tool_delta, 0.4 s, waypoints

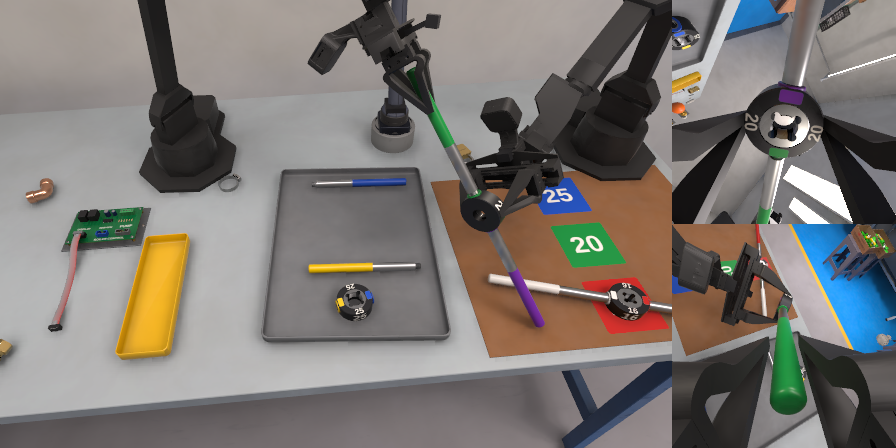R 113 331 508, 47 77 -43, -28 -33 -90, 26. L 204 461 438, -62 -2 -78, 67 -54 -52, 59. Camera 647, -2 75 67, 100 2 0

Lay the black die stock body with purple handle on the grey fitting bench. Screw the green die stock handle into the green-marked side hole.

R501504500498500411521 L500500500500500500490
